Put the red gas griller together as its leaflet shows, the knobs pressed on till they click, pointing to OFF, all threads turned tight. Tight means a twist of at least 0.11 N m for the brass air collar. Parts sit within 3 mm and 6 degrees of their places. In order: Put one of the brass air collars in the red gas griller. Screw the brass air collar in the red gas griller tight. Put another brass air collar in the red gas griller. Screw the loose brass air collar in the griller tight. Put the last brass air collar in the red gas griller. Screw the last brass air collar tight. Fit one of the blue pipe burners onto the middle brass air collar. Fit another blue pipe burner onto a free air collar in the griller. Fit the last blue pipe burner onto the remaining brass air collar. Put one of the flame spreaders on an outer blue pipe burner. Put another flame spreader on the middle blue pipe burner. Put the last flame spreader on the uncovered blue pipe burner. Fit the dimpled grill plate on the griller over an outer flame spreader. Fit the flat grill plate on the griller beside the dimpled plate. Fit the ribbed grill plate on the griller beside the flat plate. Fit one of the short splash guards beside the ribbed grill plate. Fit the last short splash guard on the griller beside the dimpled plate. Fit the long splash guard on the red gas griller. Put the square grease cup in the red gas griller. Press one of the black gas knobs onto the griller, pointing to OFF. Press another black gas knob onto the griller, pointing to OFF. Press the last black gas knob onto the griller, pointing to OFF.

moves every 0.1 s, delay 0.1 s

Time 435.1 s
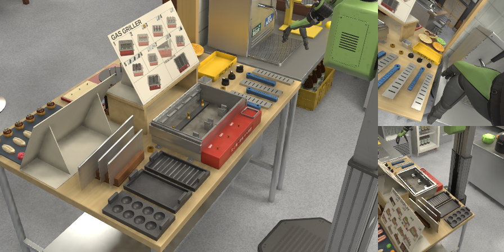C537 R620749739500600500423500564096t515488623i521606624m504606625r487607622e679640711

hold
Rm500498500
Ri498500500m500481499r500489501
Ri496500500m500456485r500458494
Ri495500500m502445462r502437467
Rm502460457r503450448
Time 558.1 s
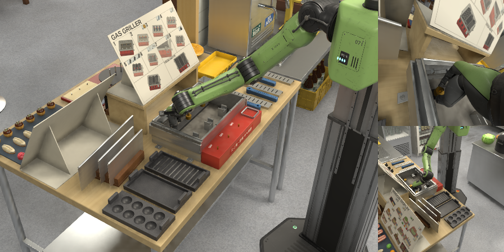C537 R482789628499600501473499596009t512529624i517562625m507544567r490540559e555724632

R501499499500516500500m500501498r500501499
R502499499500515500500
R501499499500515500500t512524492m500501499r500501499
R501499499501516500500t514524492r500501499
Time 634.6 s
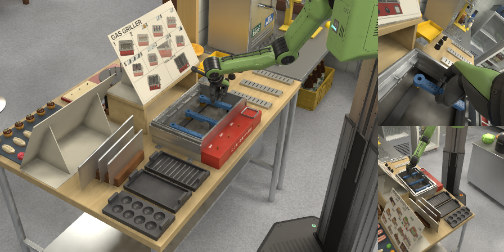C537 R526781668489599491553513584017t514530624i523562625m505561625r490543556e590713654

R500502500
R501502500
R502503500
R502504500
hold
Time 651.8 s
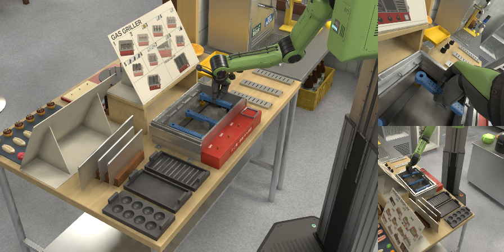C537 R527779669485598489539516591016t518529624i523562625m505559624r490543556e597714658

hold
R503511500498500501500
R502511501
R501511501
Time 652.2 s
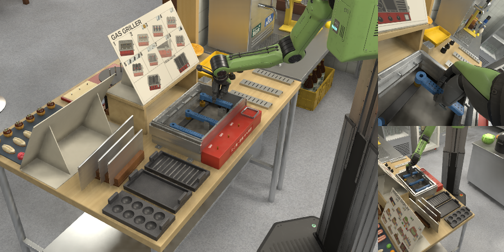C537 R527779669485598489538516591016t518529624i523562625m506558624r490543556e597714658

R500511501
R499511501
R499511500
R498511499
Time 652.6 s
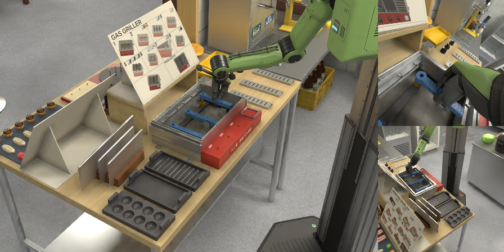C537 R527779669485598490539515591016t518528624i523561625m505557624r490543556e597714658

R500511498
R501511498
R501513498
R501515498
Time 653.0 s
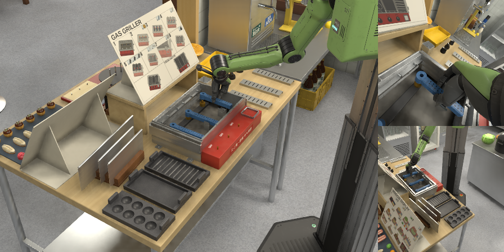C537 R527779669485598490539516591016t518528624i523562625m505558624r490543556e597714658

R501516498
hold
hold
R500508497498501500500
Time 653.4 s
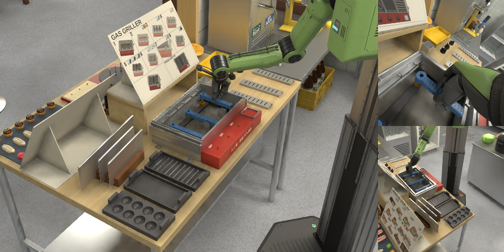C537 R527779669485598490539515591016t518528624i523561625m505558624r490543556e597714658

R499501496498502498500
R498494495499503497500
R497489493499503498500
R497491492i499490496m500492496
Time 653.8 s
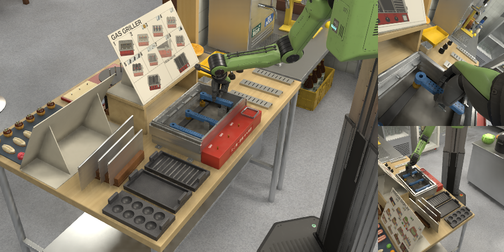C537 R527777670489599490542514590017t517530624i523562625m505560624r490543556e595714657

hold
R499499496499500500500
Rt503521492m500490495
hold
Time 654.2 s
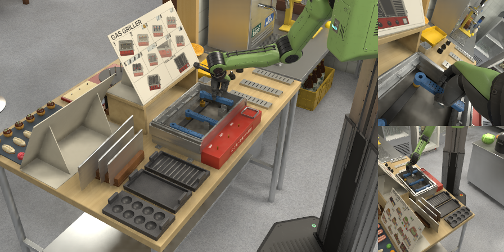C537 R527775668489599490544514589017t516530624i523563625m506562624r490543556e594714657

R500499500
hold
hold
R500500500t503521493
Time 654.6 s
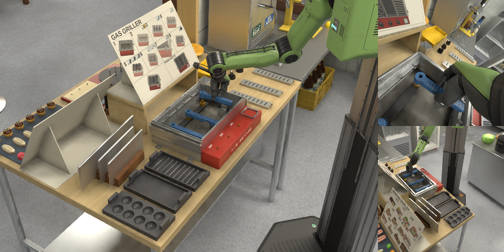C537 R526775668489599490544514589017t517531624i523563625m506562624r490543556e594714656

hold
hold
hold
R501499499500501500500 B500500502
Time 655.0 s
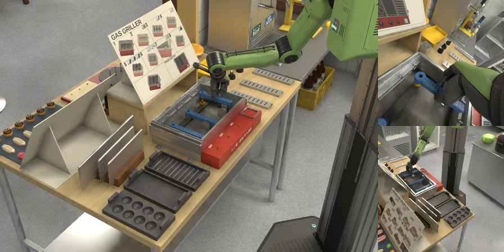C537 R526775668489599489544514589017t517530624i523563625m506561624r490543556e594714656

B500500511
R500499500500500500500 B500500528
R499499499t504521493 B500500545
B500500554
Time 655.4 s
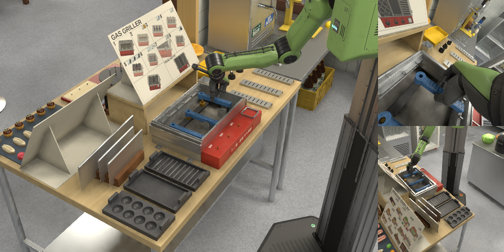C537 R524775664489599489541514590017t517531624i523563625m506561624r490543556e591714655

B500500550
B500500536
B500500517
R501500502
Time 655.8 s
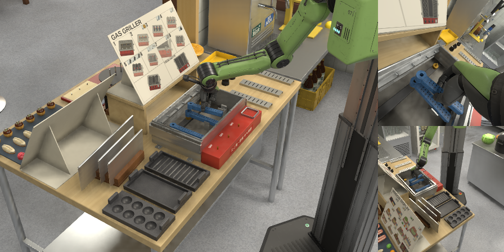C537 R514775646491599488528514595017t519530624i523563625m506561624r490543556e582714647

R501500501
hold
hold
hold
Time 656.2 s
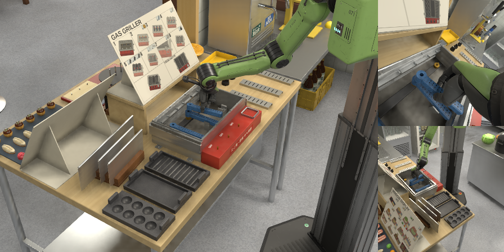C537 R514775646491599488527514595017t519531624i523563625m506561624r490543556e582714646

R509500515504503499500
R519502531507505497500
R524504540509506496500
R523504539509506496500
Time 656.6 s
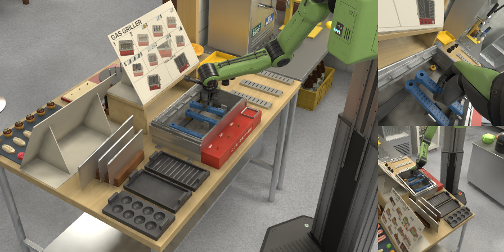C537 R518776652493600493531509595017t519531624i523563625m506561624r490543556e584713650

R519505533507505497500
R514507523505504498500
R507505513
R502501504501501499500
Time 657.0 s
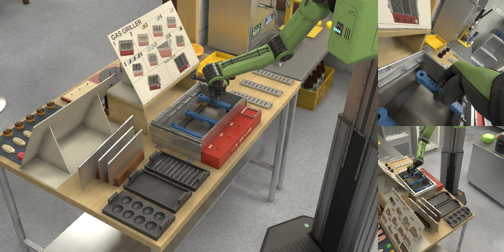C537 R526779666497600504538497592017t519530624i523563625m506561624r490543556e587711656

hold
hold
R501501500500499500500
R501503500t501521493i498488496m499491497
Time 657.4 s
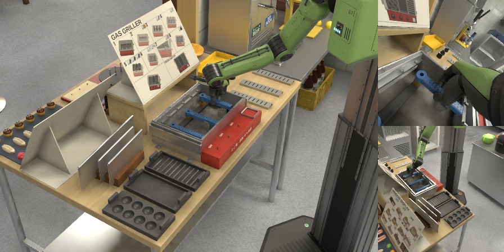C537 R526779667498600505539496592017t519530624i523563625m506560624r490543556e587711656

R501504500499499500500
R500504499
R500504500
R500505499
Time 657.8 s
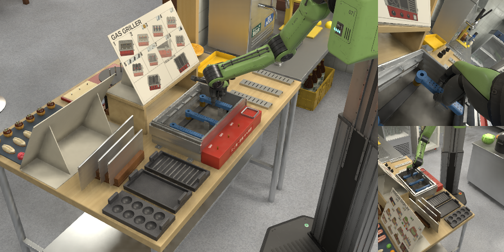C537 R527781667498600504538497593016t519530624i523563625m505560624r490543556e587712655

R500505499499500501500
R500504499
hold
R500500499
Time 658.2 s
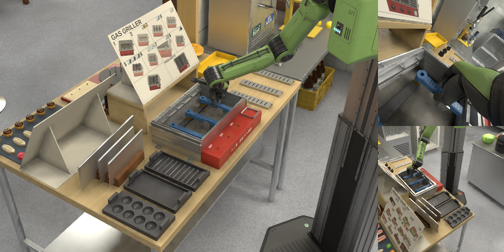C537 R527783667497600503538498593016t519531624i523563625m505560624r490543556e587712655

hold
hold
R500500499t500510497i500494498m500495498
Rt500499500i500499500m500499500
Rt500499500i500501500m500501500
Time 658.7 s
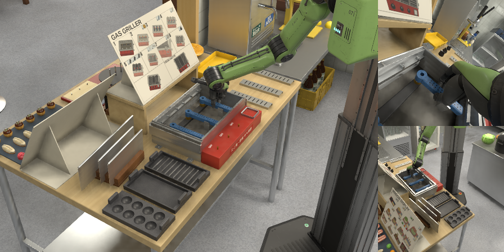C537 R527784668497600503538498593017t519530624i523564625m505561624r490543556e587712655

Rt500498500i499503500m500503500
Rt500497500i500504500m500504500
Rt499494500i500506500m500507500r500499502
Rt498495500i501504500r500499505
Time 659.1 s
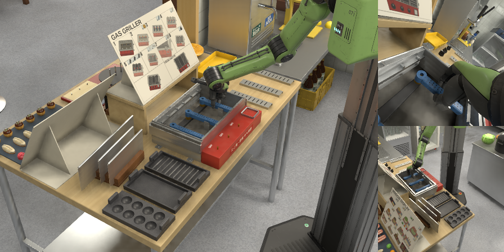C537 R527784667497600503538499593023t519528624i523567625m505564625r490543556e587712655

Rt497497500i501501500m501504500r500499505
Rm501503500r500499506
Rm501503500r500499505
R501493501501500500500t499500500m501504501r500499504
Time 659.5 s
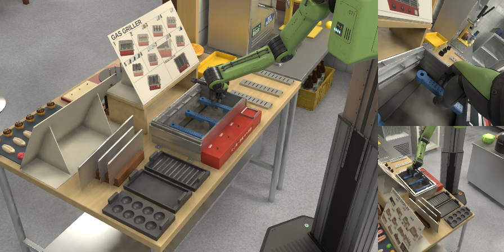C537 R527784667497600503538499593032t516523624i524570625m506569625r490541562e587712655

R501482502503499499500i500501500
R502472507504498500500t499492500i500509500m500512500
R504467513506495501500t500486500i500514500m500514500
R508472521507492502500t500488500m500510500
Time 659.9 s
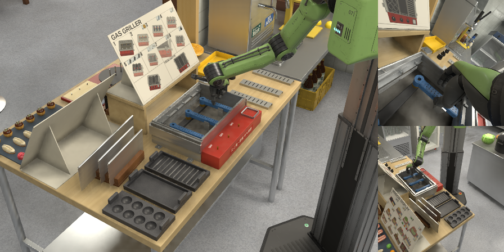C537 R527777668497600506536495593037t515521624i524573625m507574626r490540566e588711658

R511485529506488502500
R512493533506486502500
R511494532506486502500
R508494523504489501500
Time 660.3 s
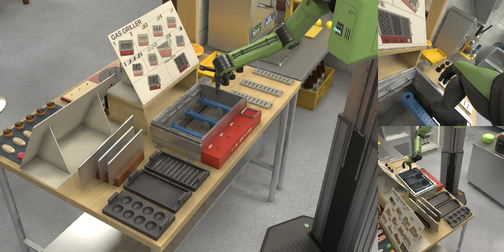C537 R531769680493599515522487597059t515510624i524584625m507584626r490540566e596704671

R503497511502494500500
hold
hold
R501500500
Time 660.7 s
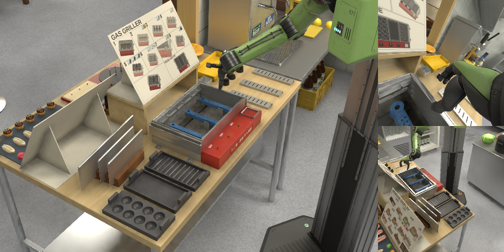C537 R533768686490598518512483598060t515510624i524584625m507584626r490540566e600700677

hold
hold
hold
hold
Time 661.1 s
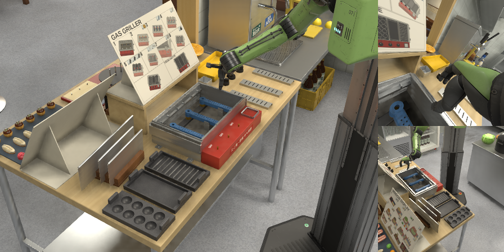C537 R533768686490598518512483598060t515510624i524584625m507584626r490540566e600700677

R499499500
hold
hold
hold
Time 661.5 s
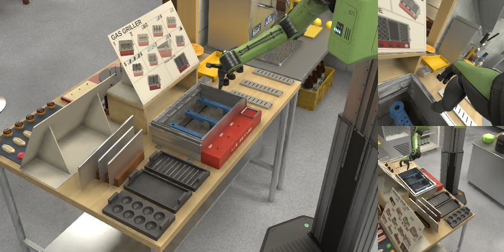C537 R533767686490598518512483598060t515510624i524584625m507584626r490540566e600700677

B500500497
B500500485
B500500468
R502500501 B500500452
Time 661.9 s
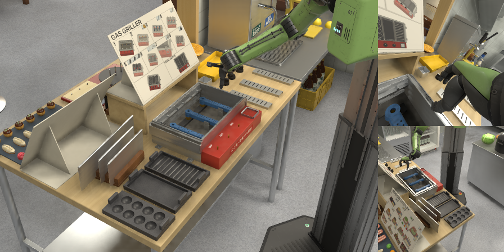C537 R535767689491598518514483598060t515509624i524584625m507584626r490540566e601700678

B500500441
R502500501500501500500 B500500432
B500500428
B500500429
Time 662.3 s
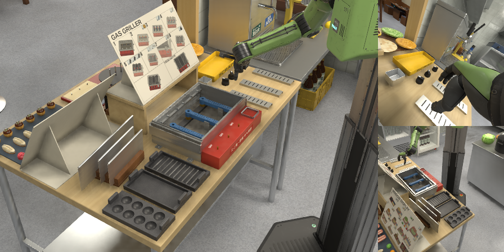C537 R556767707495598520532483593060t515509624i524584625m507584626r490540566e616700683

B500500434
B500500443
B500500455
B500500471
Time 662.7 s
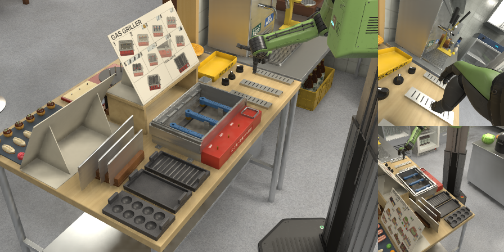C537 R579768721498598521549483586060t515509624i524584625m507584626r490540566e635700687

hold
R498499499500499500500
hold
hold
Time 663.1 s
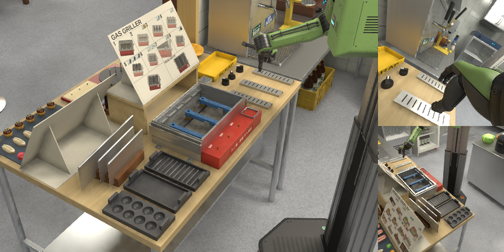C537 R583767723498598520551483584060t515509624i524584625m507584626r490540566e641700687

hold
hold
R500517500497501501500
R499534501494501502500
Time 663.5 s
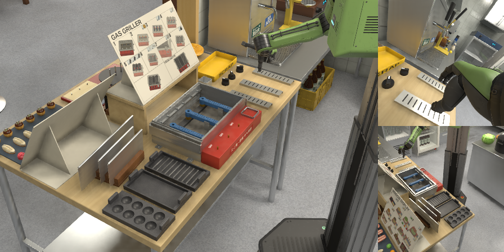C537 R583768723498598520551483584060t515509624i524584625m507584626r490540566e641700687

R499543501493501502500
R500542502493501502500
R500538501494501502500
R500532500495501502500
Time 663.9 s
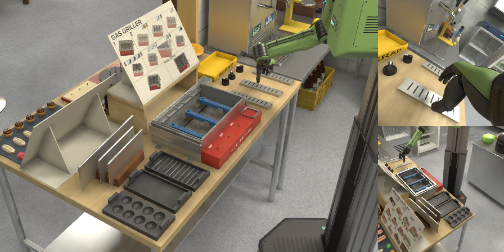C537 R583786724496599510553493585060t515509624i524584625m507584626r490540566e636705681

R500526500496501501500
R500521500497500501500t500506500i500496500m500496500
R500513500498500501500t500513500i500488500m500488500
R500506500t500513500i500488500m500488500
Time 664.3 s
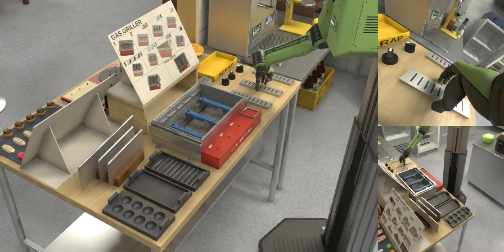C537 R583796723494600504554499584054t515512624i524582625m507582626r490540566e631709677

R501502500t500507500
Rt500504499i499500500m499499499
Rt501513497i499496499m499496498r500500497
R500500500t502522495i499492498m499492497
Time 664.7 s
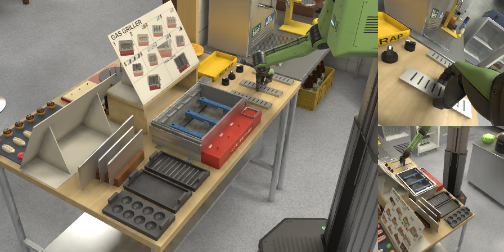C537 R583797723494600504554500584041t515519624i524575626m506575626r490540566e630709677

Rt502520495i499491498m500491497r500500497
Rt502522495i499487498m500487497r500500497
hold
Rt501522495r500500497
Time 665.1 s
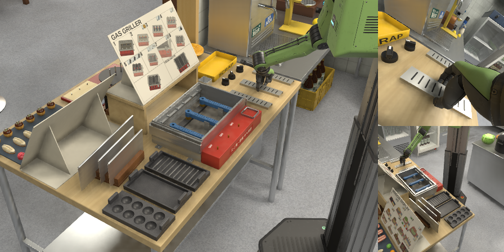C537 R583797724494600504554500584039t515521624i524574625m506574625r490540561e630709677

R499493499501500500500r500501497
R498481498503500499500
R495470495504502498500
R489463491504504498500t502523494m499489496r500501498
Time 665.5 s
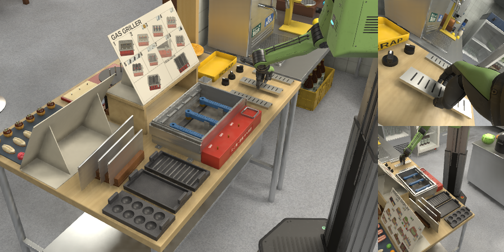C537 R583792723495600507554497584039t515520624i524574625m507574625r490541558e632708678

R482462485503508498500
R475465480502512499500
R471471476500514500500
R469474474499514502500
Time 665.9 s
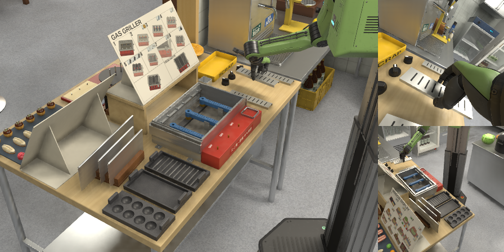C537 R575777717498599511565493576039t515520624i524574625m506574625r490542556e630708679

R471476475499513504500
R475477479500512504500
R483482485500509502500
R491491492
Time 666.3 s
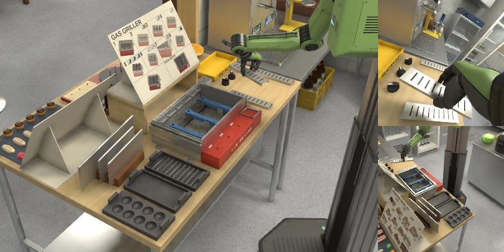C537 R563767707495599511578497563039t515520624i524574625m506574625r490542556e619710675

hold
hold
hold
hold
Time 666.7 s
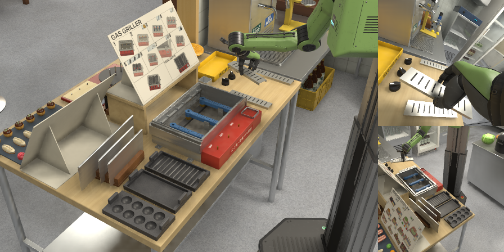C537 R562766706495599511579497561039t515520624i524574625m506574625r490542556e616710674

hold
R500500500500500500500
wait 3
B500500504
B500500516
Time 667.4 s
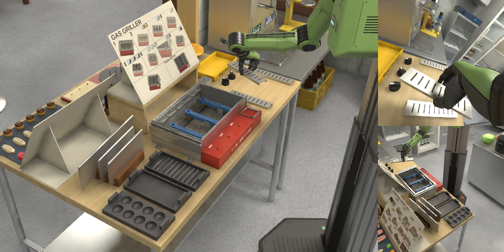C537 R562766706495599511579497561039t515520624i524574625m506574625r490542556e616710674

B500500533
R499500499 B500500549
R498499498 B500500561
B500500568
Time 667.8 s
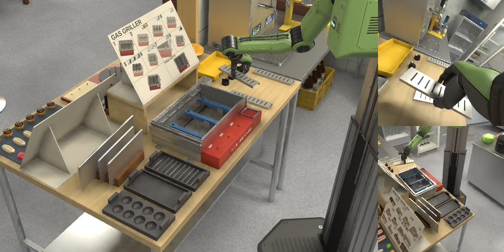C537 R550766697494599510572497569039t515520624i524574625m506574625r490542556e609710672

B500500570
B500500565
B500500558
B500500545
